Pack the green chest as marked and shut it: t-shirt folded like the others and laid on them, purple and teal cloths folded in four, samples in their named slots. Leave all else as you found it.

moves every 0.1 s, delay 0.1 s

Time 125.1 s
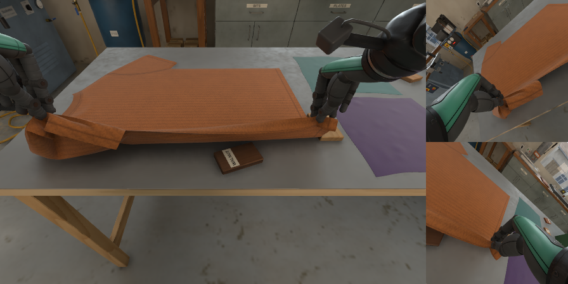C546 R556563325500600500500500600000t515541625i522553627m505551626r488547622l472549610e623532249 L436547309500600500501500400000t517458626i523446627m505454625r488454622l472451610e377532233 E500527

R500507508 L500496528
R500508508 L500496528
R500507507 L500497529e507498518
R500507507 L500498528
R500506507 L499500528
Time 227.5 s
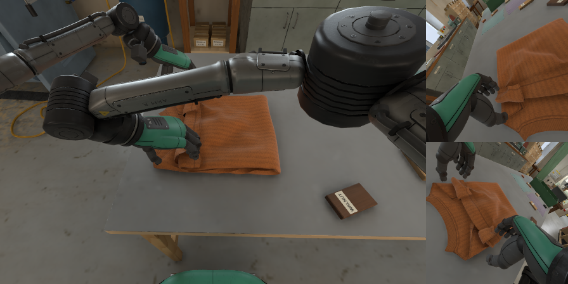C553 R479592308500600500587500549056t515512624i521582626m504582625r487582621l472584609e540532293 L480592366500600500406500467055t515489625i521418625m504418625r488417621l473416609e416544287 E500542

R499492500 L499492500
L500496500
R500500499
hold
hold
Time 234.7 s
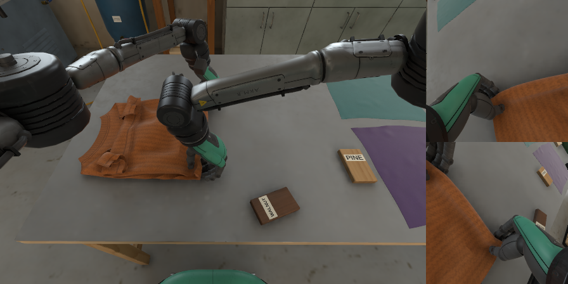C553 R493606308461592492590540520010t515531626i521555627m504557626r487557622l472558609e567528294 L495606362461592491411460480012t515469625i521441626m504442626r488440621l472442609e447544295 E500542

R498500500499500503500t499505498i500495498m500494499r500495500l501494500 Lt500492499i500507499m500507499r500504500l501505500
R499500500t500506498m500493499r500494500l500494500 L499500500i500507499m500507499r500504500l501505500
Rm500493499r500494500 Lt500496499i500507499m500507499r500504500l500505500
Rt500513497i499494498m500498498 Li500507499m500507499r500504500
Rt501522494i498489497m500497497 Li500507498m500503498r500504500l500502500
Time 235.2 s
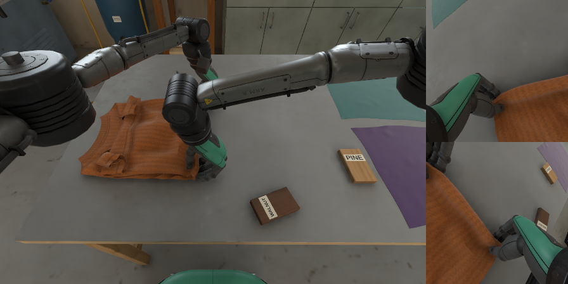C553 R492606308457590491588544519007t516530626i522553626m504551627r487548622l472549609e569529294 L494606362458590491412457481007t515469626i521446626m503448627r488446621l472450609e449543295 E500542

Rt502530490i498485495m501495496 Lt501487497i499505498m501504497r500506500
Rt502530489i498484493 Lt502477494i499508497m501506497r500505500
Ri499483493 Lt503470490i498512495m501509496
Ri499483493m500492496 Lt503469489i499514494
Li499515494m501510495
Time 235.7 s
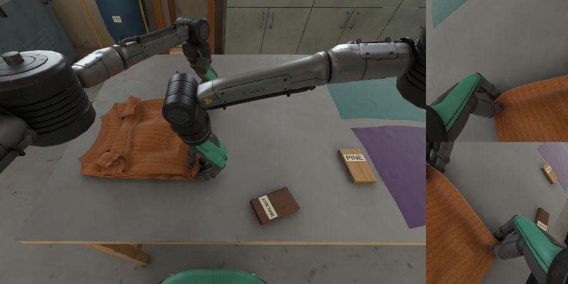C553 R492606308457590491588544519005t516534626i523553627m505553626r487548622l472549609e569529294 L494606362458590491412457481004t515467626i520447626m504449627r488452622l472451609e449543295 E500542

hold
hold
R500501500
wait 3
R499497500500500499500 L499497500500500499500
R498493500501500497500 L498494500500500498500e492494500
R497488500501500495500 L497489500501500496500
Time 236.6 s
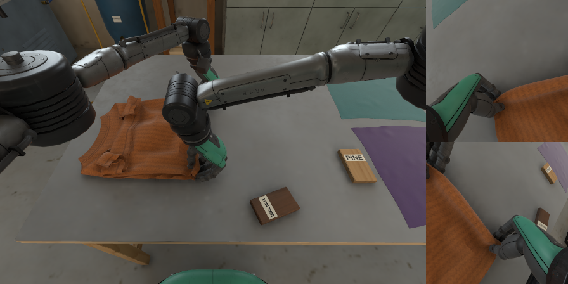C553 R492606308458590491588543519005t516534626i522554627m504553626r487548622l472549609e569529294 L494606362458590491412457481004t515467626i522448626m504449627r487452622l472451609e448543295 E500542

R496485500501500494500 L497486500502500494500
R495483500502500494500 L496483500502500493500
R495483500502500493500 L495483500501500493500
R496483500502500493500 L496483500501500493500
R496483500501500493500 L496483500501500493500
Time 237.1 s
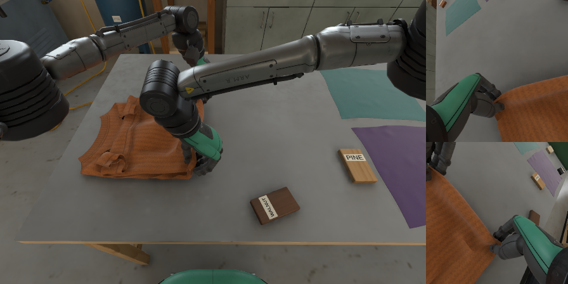C553 R491599308467594493592534520005t516534625i522554627m504553626r487548622l472549609e563524294 L493599362467594493408466480004t515467626i522447626m504449627r487452622l472451609e440540295 E500542

R496483500501500493500 L496484500502500493500
R496484500502500493500 L496484501502499493500
R497487500502500494500 L497487500501499494500
R498490500501500496500 L498490500500500496500
R499495500 L499495500
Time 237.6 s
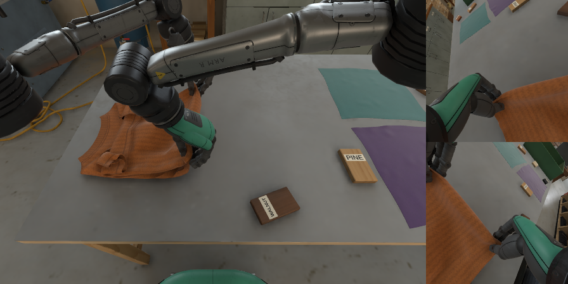C553 R489592308478597495595522521004t516534625i522554627m504553626r487548622l472549609e556520293 L491591362478597496405477479004t515467626i522447626m504449627r487451622l472451609e432539293 E500542

L500498500500500499500
hold
hold
hold
hold
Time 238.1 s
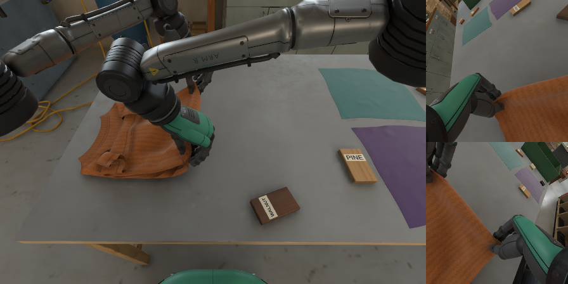C553 R489590309479598495596521521004t516534625i522554627m504553626r487548622l472549609e555519293 L491590362480598496404479479004t515467626i522447626m504449627r487451622l472451609e431539293 E500542

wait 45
R498496500500500499500 L498496500
R495492500501499498500 L495492500500500499500
R492486499501499497500 L491487500501499497500
R489482499501498497500 L489483499501499496500
R487478499501498496500 L487478499501499496500
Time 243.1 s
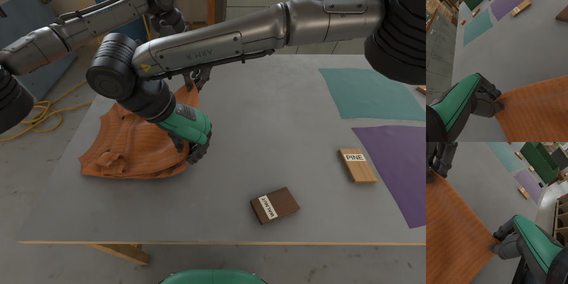C553 R487588308482598496596519522004t516534625i522554627m504553626r487548622l472549609e552518293 L489588362481598496404481479004t515467626i522447626m504449627r487451622l472451609e429539293 E500542

R487476500501498496500e484498497 L487475499501499496500e485490496
R487474499501498496500e484498497 L487474500501499496500e485489494
R488474499501497495500 L488474500501499495500
R490474500502497495500 L489473500501499495500
R491473500502498495500 L490473500501498495500
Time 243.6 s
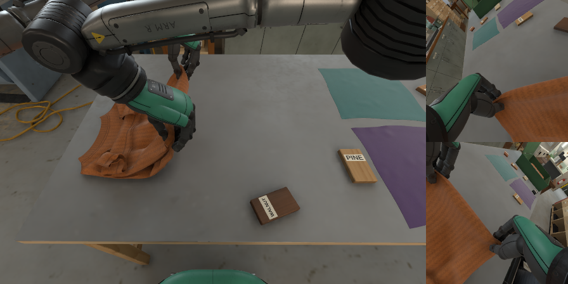C553 R481576308489599497596512526004t516534625i522554627m504553626r487548622l472549609e544515291 L484576362489599498403489477004t515467626i523447626m504449627r487451622l472451609e421535290 E500542

R493473499501498496500e488484491 L492473499
R494473499501497497500e489478489 L493473499501499497500
R495472500501497498500e491476488 L494472500501499497500
R495472500501498498500e491477487 L494472500
R495472500501498498500e491476485 L494472500500498498500
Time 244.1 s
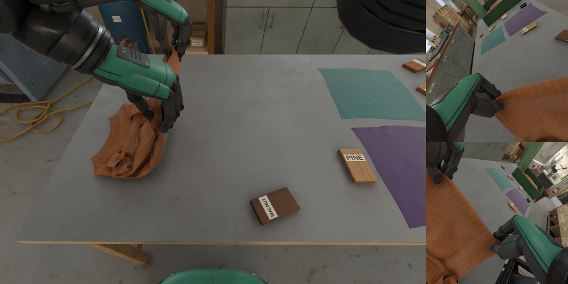C553 R478563308496600498595505530004t516535625i522555627m504553626r487548622l472549609e538507286 L480563362496600499403496475004t515466626i523447626m504448627r487451622l472451609e417531289 E500542

R496473499501498498500e491478485 L496473500500498498500
R497474500501498498500e493478484 L496474500501499498500
R498477500501498498500e494482486 L497477500501499498500
R499482500e496486489 L498482500
R500487499500499499500e498491492 L499487500
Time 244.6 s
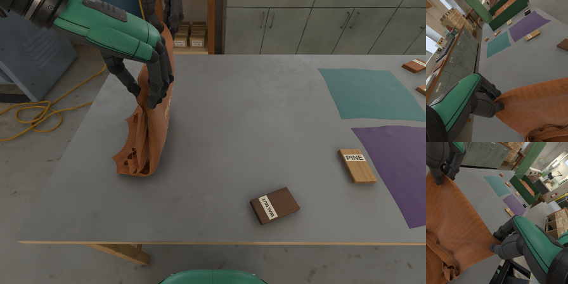C553 R476550309499600500594501534004t516535625i522555627m504553626r487548622l472549609e534496279 L477550362499600500404499472004t515466626i523447626m504448627r487451622l472451609e417526288 E500542

R500493500 L501493500500500499500
R500497500
hold
hold
hold
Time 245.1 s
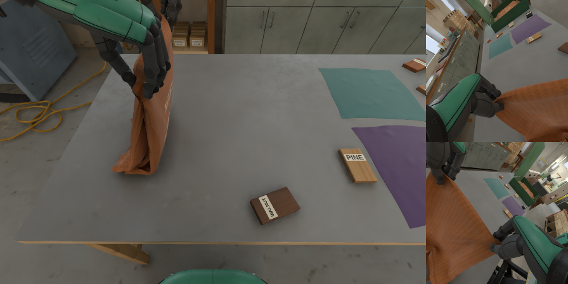C553 R476546308500600500594500534004t516535625i522555627m504553626r487548622l472549609e533493277 L477546362500600500404500472004t515466626i523447626m504448627r487451622l472451609e418525288 E500542

hold
hold
R500498499 L500497499
R500492499501500500500e500493497 L500492499e503500500
R500485498e500486495 L500484498501500500500e507497500
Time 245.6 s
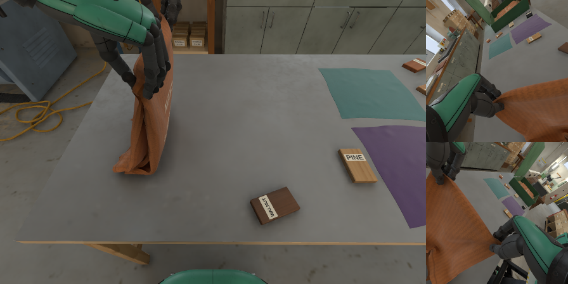C553 R476546308500600500594500534004t516535625i522555627m504553626r487548622l472549609e533493277 L477546362500600500404500472004t515466626i523447626m504448627r487451622l472451609e418525288 E500542

R500478498e499479494 L500478498e511492499
R500475498e499477494 L501473498e513485498
R501471498e499476493 L500471499e515481498
R501472499e499478494 L500472499e514479498
R500475500e499479495 L500476500e512479497
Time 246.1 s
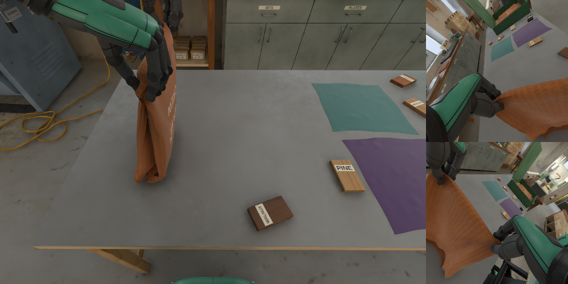C550 R476547313500600501594500534004t516535625i522555627m504553626r487548622l472549609e533495279 L477546366501600501404501472004t515466626i523447626m504448627r487451622l472451609e423531292 E500542

R500478501e498479495 L500478500e511478496
R500476500e498478494 L500477500e511477496
R500477499e499479495 L501478500e511477497
R500478499e499480496 L501478500e510477497
R500479500e499480496 L500479500e510477497
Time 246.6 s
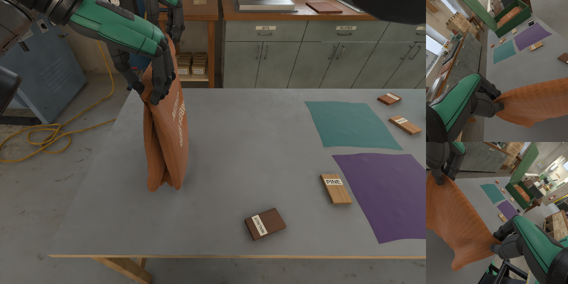C547 R476548318500600500594500534004t516535625i522555627m504553626r487548622l472549609e532498281 L477548372501600501404501472004t515466626i523447626m504448627r487451622l472451609e429533296 E500542

R500477501e499478495 L500477500e510476497
R500477500e499478496 L500477500e511475497
R500476500e499478496 L500476500e511474497
R500476500e499478497 L500478500e511474497
R500478500e499478497 L500479500500500501500e511475497
